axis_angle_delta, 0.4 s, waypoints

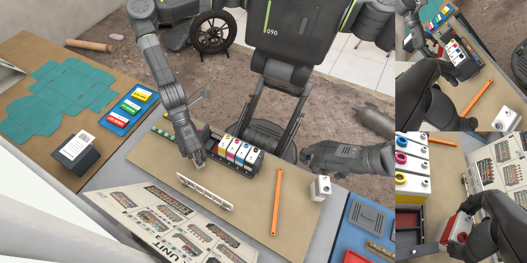R 501 -94 84, 0 0 -100, 54 84 0, 48, tips 15 16 124, 23 79 125, 6 79 125, -10 40 62, -21 39 56. L 422 258 202, 0 0 -100, 9 100 0, 64, tips 15 -7 124, 24 -86 125, 6 -86 125, -10 -40 66, -22 -39 60. Base. Camera 787 156 772, -44 -35 -83, -53 84 -8

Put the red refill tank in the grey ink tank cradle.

right position: 0.0 0.0 5.3; gripper: 3.4; thumb: 0.1 1.3 -0.2; index: 0.0 -0.8 -0.1; middle: 0.0 -0.8 0.0; ring: 0.0 0.0 -0.4; little: 0.0 0.1 -0.3
left position: 0.0 0.0 0.0; gripper: 6.4; thumb: 0.0 0.0 0.0; index: 0.0 0.0 0.0; ring: 0.0 0.0 -0.1; little: 0.0 0.0 0.0
base: 0.0 0.0 0.0
